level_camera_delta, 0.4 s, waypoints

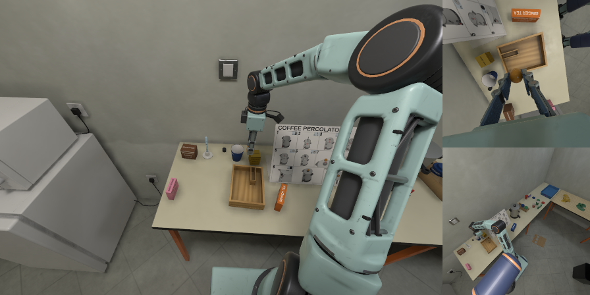R 123 515 520, 0 100 -1, -14 -1 -99, 30. Base. Camera 771, 0 71 71, 100 0 0

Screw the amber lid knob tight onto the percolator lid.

R500500501500500501470 B500449500
